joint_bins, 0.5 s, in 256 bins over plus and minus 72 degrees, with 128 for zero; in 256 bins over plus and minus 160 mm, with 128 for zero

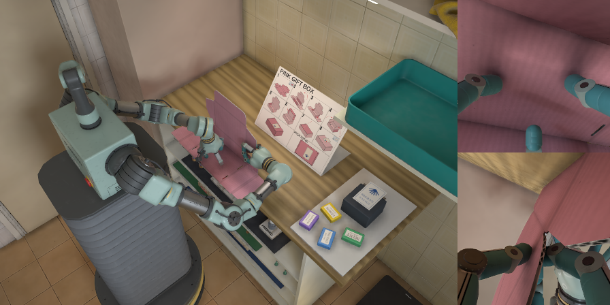R joints 35 30 -23 67 144 -97 -139, 542 -143 903, 5 98 -21, -99 7 9, 0, tips 0 -10 144, 4 4 141, -6 4 142. L joints 51 3 -70 96 90 -139 87, 459 -41 823, 23 7 -97, -73 67 -12, 66, tips 0 42 147, 36 -22 147, -34 -19 146. Torso joints 385. Base. Camera -184 -1024 2191, 38 53 -76, 77 -63 -5

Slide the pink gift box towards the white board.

128 128 128 126 128 127 127 12 128 128 128 128 128 128 128 128 128 128 128 128 128 128 128 128 115 128 130 128 130 127 128 124 125 129 128 128 128 128
